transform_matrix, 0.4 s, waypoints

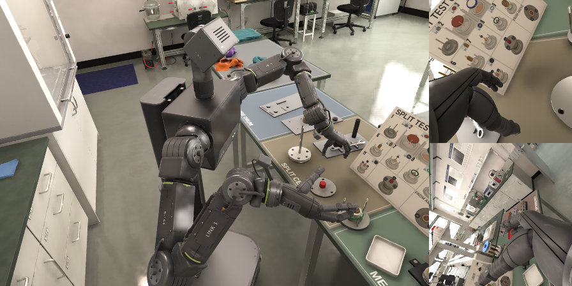R 475 -272 408, 69 73 5, 71 -65 -27, 81, tips 13 -10 103, 18 89 104, 3 90 105, -11 90 102, -24 88 86. L 487 242 96, 0 0 -100, -98 -18 0, 68, tips 13 1 104, 20 -79 105, 6 -80 105, -8 -34 55, -18 -33 50. Base. Camera 434 -729 852, -36 72 -60, 92 39 -8
right matrix: 0.166 0.709 0.686 0.475 -0.217 -0.652 0.727 -0.272 0.962 -0.269 0.046 0.408; gripper: 0.081; thumb: 0.013 -0.010 0.103; index: 0.018 0.089 0.104; middle: 0.003 0.090 0.105; ring: -0.011 0.090 0.102; little: -0.024 0.088 0.086
left matrix: 0.180 -0.984 -0.001 0.487 -0.984 -0.180 -0.004 0.242 0.004 0.002 -1.000 0.096; gripper: 0.068; thumb: 0.013 0.001 0.104; index: 0.020 -0.079 0.105; middle: 0.006 -0.080 0.105; ring: -0.008 -0.034 0.055; little: -0.018 -0.033 0.050
base: 0.000 0.000 0.000

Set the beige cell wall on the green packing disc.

right matrix: 0.165 0.708 0.687 0.476 -0.217 -0.653 0.726 -0.272 0.962 -0.269 0.046 0.409
left matrix: 0.182 -0.983 -0.001 0.425 -0.983 -0.182 -0.004 0.394 0.004 0.001 -1.000 0.085; ring: -0.009 -0.033 0.055; little: -0.017 -0.033 0.050
